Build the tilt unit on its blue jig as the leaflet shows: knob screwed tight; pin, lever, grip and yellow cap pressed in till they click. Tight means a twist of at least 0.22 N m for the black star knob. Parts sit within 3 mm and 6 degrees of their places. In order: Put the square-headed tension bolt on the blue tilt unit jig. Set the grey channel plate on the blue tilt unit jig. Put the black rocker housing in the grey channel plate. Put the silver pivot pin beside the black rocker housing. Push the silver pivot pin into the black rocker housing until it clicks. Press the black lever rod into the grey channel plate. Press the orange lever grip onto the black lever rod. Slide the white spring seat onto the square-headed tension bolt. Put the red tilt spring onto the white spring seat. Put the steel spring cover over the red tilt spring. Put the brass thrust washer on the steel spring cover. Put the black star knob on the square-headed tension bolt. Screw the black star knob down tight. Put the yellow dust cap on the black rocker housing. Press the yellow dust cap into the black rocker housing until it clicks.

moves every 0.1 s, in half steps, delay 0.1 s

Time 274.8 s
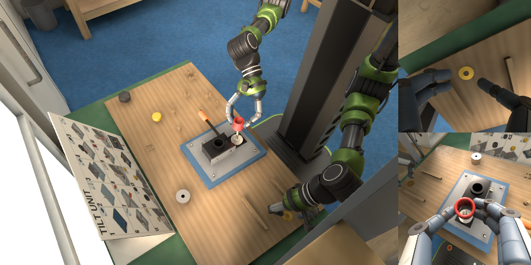C557 R527686382467571438411500546027t500478645i512523646m488522646e569658501 L561713315499600500400499496040t500529630i512472630m488472630e620659392

hold
R502508499506500498500
R501518497513500496500
R501530496516502497500t500511497i500489496
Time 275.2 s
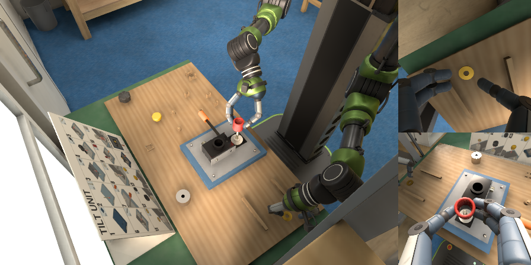C557 R527687382468572439411499546027t500478645i512523646m488522646e569658501 L561713315499600500400499496040t500529630i512472630m488472630e620659392

R501540496514502498500
R502552499
R503554501504500499500
R503546503
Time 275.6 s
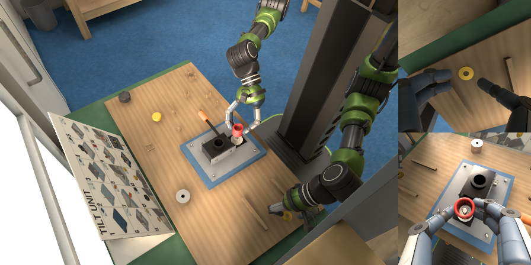C557 R527695381468577445412497547027t500477645i512522646m488521646e567658497 L561713315499600500400499496040t500529630i512472630m488472630e620659392

R503532503
R501522502
R501516502
R501514502
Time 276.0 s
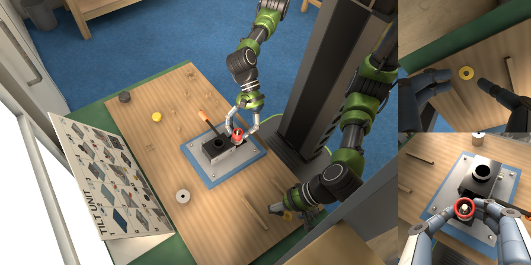C557 R527701381468577445412497547027t500477645i512522646m488521646e567658498 L561713315499600500400499496040t500529630i512472630m488472630e620659392

R501510502
R501506502
hold
hold
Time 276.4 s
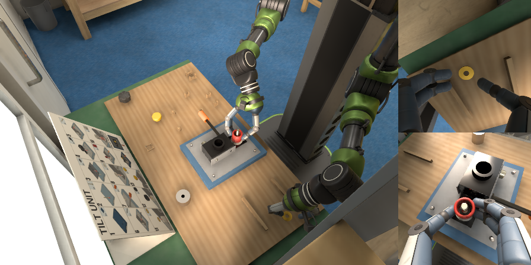C557 R527703381468577445412497547027t500477645i512522646m488521646e567658498 L561713315499600500400499496040t500529630i512472630m488472630e620659392

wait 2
Rt500506499i500495499m500495499
Rt500499500i500499500m500499500
Rt500499500i500501500m500501500
R503498503t500497500i500503500m500503500
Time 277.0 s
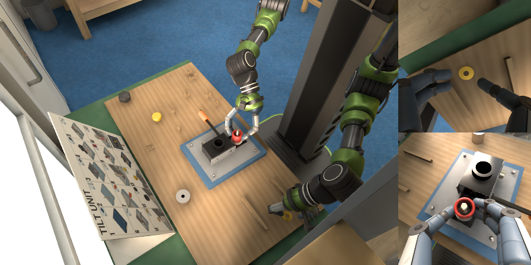C557 R527703381468577445412497547029t500477645i512523646m488522647e567658498 L561713315499600500400499496040t500529630i512472630m488472630e620659392

R508484512t500497500i500504500m500504500
R514468525t500494500i500506500m500507500
R518458532i500504500
R518460530
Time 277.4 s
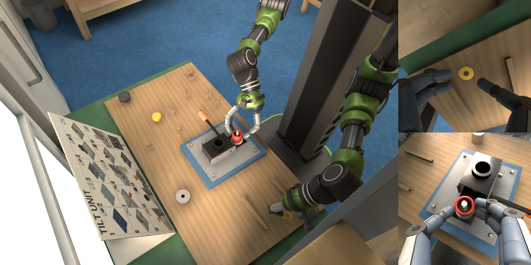C557 R528701383469577445412497547037t500472645i512527646m488526647e568658499 L561713315499600500400499496040t500529630i512472630m488472630e620659392

R513472521i500501500
hold
hold
hold
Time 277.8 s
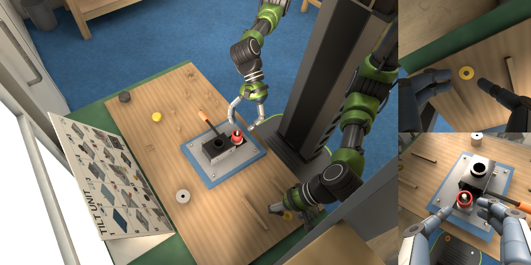C557 R530695387468577445412497547043t500469645i512529646m488530647e570657503 L561713315499600500400499496040t500529630i512472630m488472630e620659392

hold
R491490490496498499500t500492500i500508500m500508500
R476480476493498498500
R455470456491498499500
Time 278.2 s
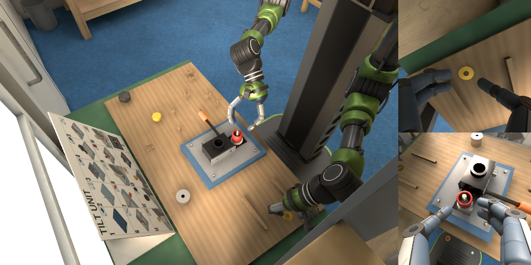C557 R530695386469577444411497546047t500467645i512531646m488531647e570657503 L561713315499600500400499496040t500529630i512472630m488472630e620659392

R437464438493498498500
R422464424494500500500
R415470416
R411480410
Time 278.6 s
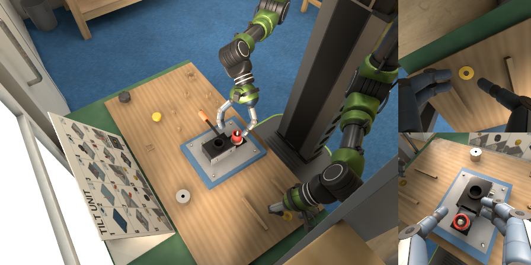C557 R520690376470575441411501545058t500461645i512537646m488537647e564659491 L561713315499600500400499496040t500529630i512472630m488472630e620659392

R411490409498500501500
R411502409499500503500
R412514408
R416528411501502502500
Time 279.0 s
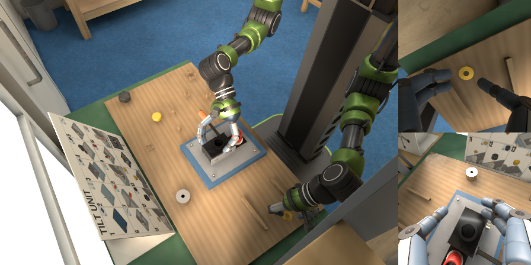C557 R504688360470574440411501545059t500461645i512537646m488537647e553658473 L561713315499600500400499496040t500529630i512472630m488472630e620659392

R419540414
R429552422
R443558432
R461554449
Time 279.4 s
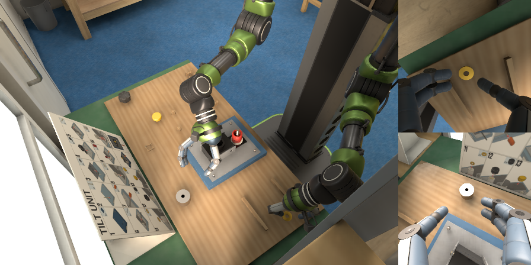C557 R490694344469574440411500546059t500461645i512537646m488537647e541652456 L561713315499600500400499496040t500529630i512472630m488472630e620659392

R475542468
R489524485
R496510495
hold
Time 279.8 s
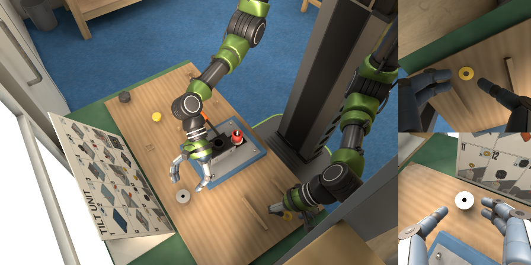C557 R484703336469574440411500546059t500461645i512537646m488537647e535646448 L561713315499600500400499496040t500529630i512472630m488472630e620659392

hold
hold
R496514493502500499500
R491530486
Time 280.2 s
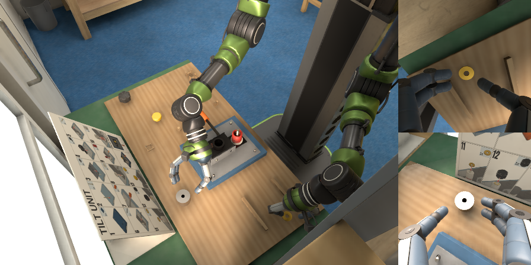C557 R484703336469574440411500546059t500461645i512537646m488537647e534646447 L561713315499600500400499496040t500529630i512472630m488472630e620659392

R487540477
R486542475
R489536478
R493526485
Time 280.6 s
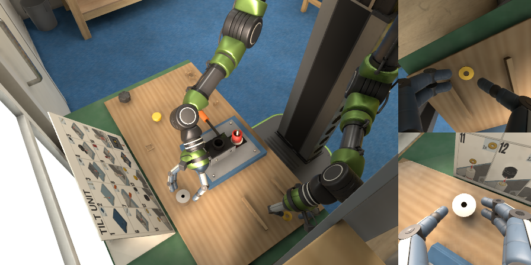C557 R482710332469575441411500546059t500461645i512537646m488537647e530642441 L561713315499600500400499496040t500529630i512472630m488472630e620659392

R496514495
hold
hold
hold
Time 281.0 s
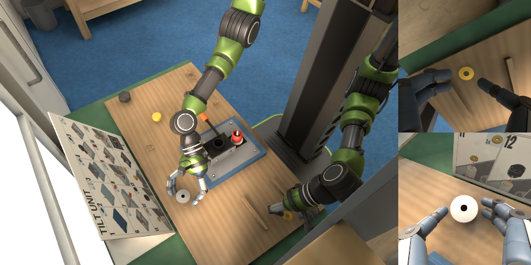C557 R481713330469575441411500546059t500461645i512537646m488537647e528638437 L561713315499600500400499496040t500529630i512472630m488472630e620659392

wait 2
Rt500505500i500495500m500495500
hold
Rt500505500i500495500m500495500
R501496504500502500500t500505500i500495500m500495500
Rt500505500i500495500m500495500
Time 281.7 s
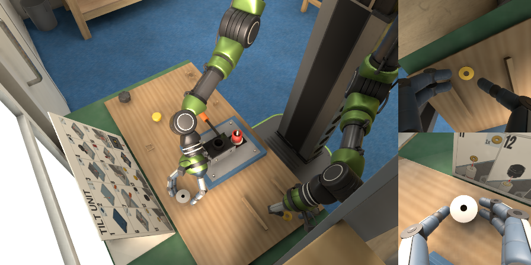C557 R481713330469575441411500546050t500466645i512533646m488533647e528637437 L561713315499600500400499496040t500529630i512472630m488472630e620659392

R503498503499502498500t500505500i500495500m500495500
R501498502t500500499i500495500m500495500
Rt500499500i500495500m500498500
Rt500505499i500498499m500497499
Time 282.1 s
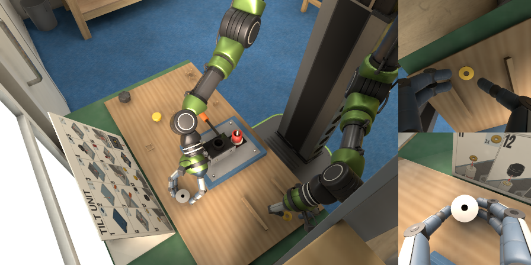C557 R481713330469575441412500547041t500470645i512528647m488528647e528638437 L561713315499600500400499496040t500529630i512472630m488472630e620659392

Rt500512497i500495498m500494498
Rt500518495i500491497m500489497
R501496504499498503500t500517495i500489497m500488497
Ri500488497m500487497
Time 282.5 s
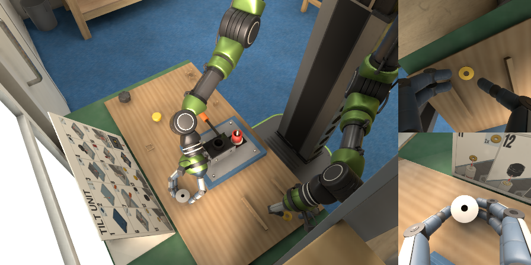C557 R481713330469575441412501547038t500472645i512527646m488528646e528638437 L561713315499600500400499496040t500529630i512472630m488472630e620659392

R501494504501498502500t500515496
R503484503
R506470506
R516452518
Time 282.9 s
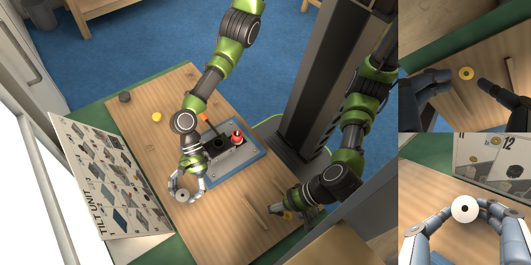C557 R481712330469575441411499546037t500473644i512527646m488528646e528638438 L561713315499600500400499496040t500529630i512472630m488472630e620659392

R530438535
R548428554
R561424569
R571426580
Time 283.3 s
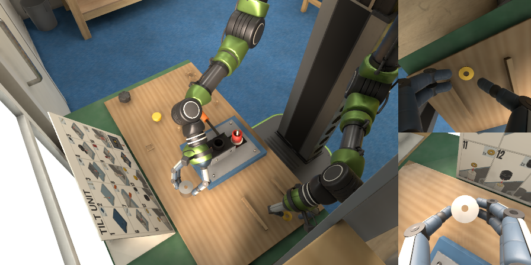C557 R485703335469575441411499546037t500473644i512527646m488528646e535646447 L561713315499600500400499496040t500529630i512472630m488472630e620659392

R575432585
R578440589
R581448590
R583456591
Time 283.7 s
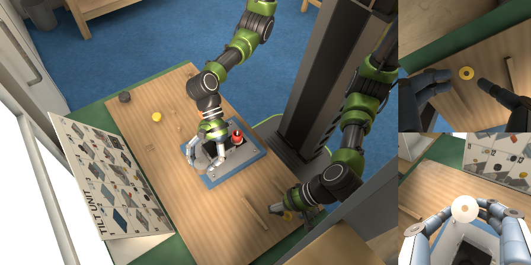C557 R498691349469575441411499546037t500473644i512527646m488528646e546655463 L561713315499600500400499496040t500529630i512472630m488472630e620659392

R586464593
R586474595
R587484596
R581498592
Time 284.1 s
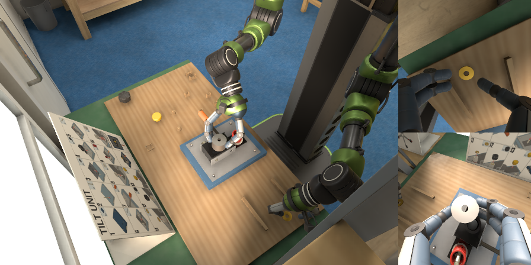C557 R512684365469575441411499546037t500473644i512527646m488528646e557659479 L561713315499600500400499496040t500529630i512472630m488472630e620659392

R574510582
R555520560
R535524539
R517518520
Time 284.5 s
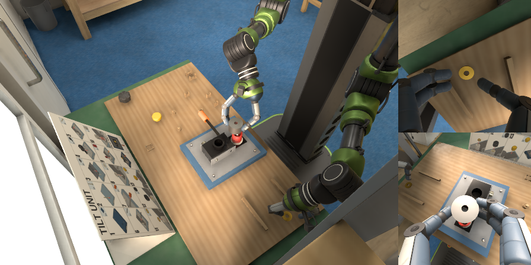C557 R525685380469575441411499546037t500473644i512527646m488528646e566658496 L561713315499600500400499496040t500529630i512472630m488472630e620659392

R507510508
hold
hold
hold
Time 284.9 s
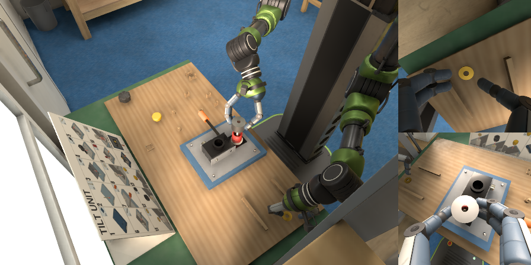C557 R527687382469575441411499546037t500473644i512527646m488528646e568658499 L561713315499600500400499496040t500529630i512472630m488472630e620659392

R504512501502500499500
R504526499506500498500
R503534497
R501532497506500498500
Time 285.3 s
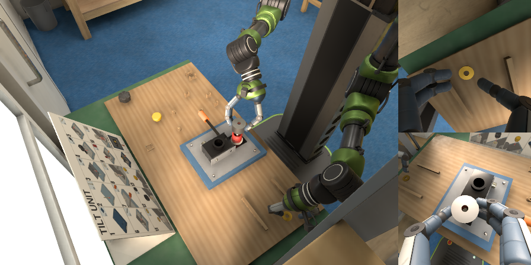C557 R527690382469576443411499546037t500473644i512527646m488528646e568658498 L561713315499600500400499496040t500529630i512472630m488472630e620659392

R502526499
R503522501
R501518502
R501518504
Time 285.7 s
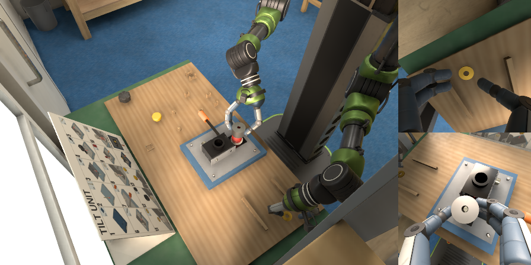C557 R527695381470577444411499546037t500473644i512527646m488528646e567658498 L561713315499600500400499496040t500529630i512472630m488472630e620659392

R501514502
R501512502
R503514501
R503514501
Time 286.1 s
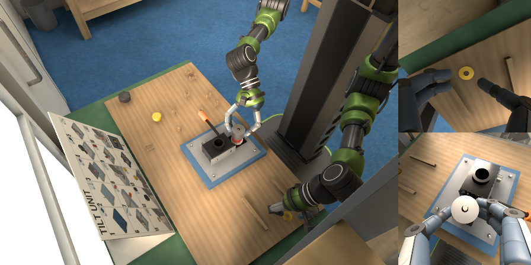C557 R527698381470577444411499546037t500473644i512527646m488528646e567658498 L561713315499600500400499496040t500529630i512472630m488472630e620659392

R503516501
R501514502
R501510502
hold
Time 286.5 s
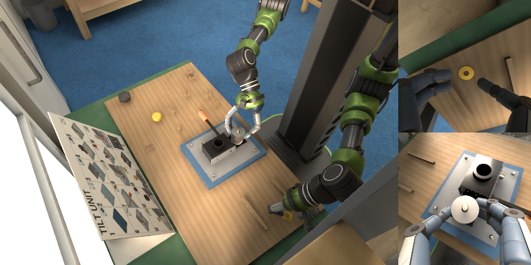C557 R527701381470577444411499546037t500473644i512527646m488528646e567658498 L561713315499600500400499496040t500529630i512472630m488472630e620659392

R501500502
Rt500514497m500486496
hold
Rt500511498i500491498m500489497 L501502502
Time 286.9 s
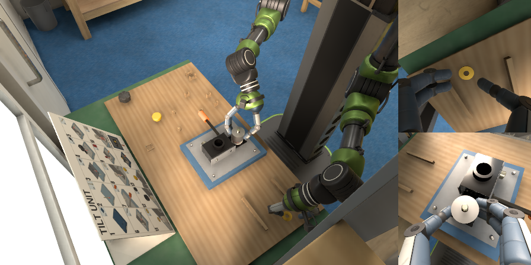C557 R527701381470577444411499546037t500473645i512527646m488528646e567658498 L561713315499600500400499496040t500529630i512472630m488472630e620659392

Rt500504499i500497499m500497499 L497512503
Rt500500499i500501500m500501500 L494524502499500498500
Rt500498499i500502500m500502500 L496528501
R501496504t500497500i500503500m500503500 L498526501
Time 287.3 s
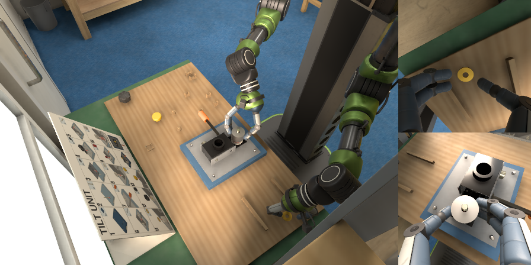C557 R527701381470577444411499546040t500471645i512528646m488529646e567658498 L561716315500600500400500496040t500529630i512472630m488472630e620659392

R506484513t500496500i500504500m500504500
R513470523t500495500i500505500m500505500
R519456534t500496500
R516450537504502499500t500497501i500503500
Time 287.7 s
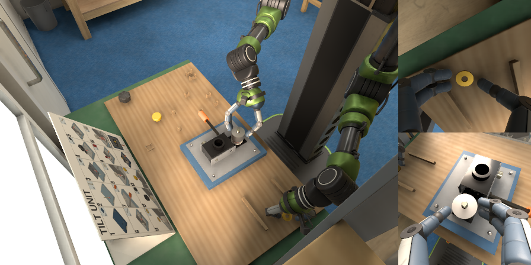C557 R528698384470577444411499546049t500466644i512532646m488533646e568658499 L560719315500600500400500496039t500529630i512472630m488472630e619659391

R490456537509506495500 Lm500499501
R459468536516512491500 L501502502
R419478536521514487500
R392484536523516487500 Lt500501500
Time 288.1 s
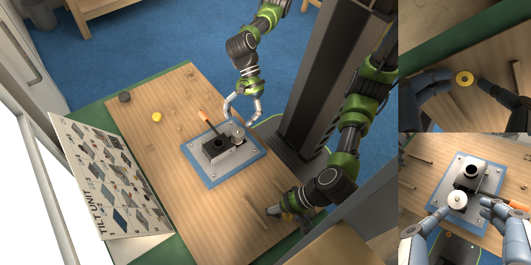C557 R525691390470581450413499550053t500464645i512534646m488535646e570657501 L560719315500600500400500496040t500529630i512472630m488472631e619659391

R375488535523516487500
R370492534521516487500
R368496533519514488500
R366498534519514486500
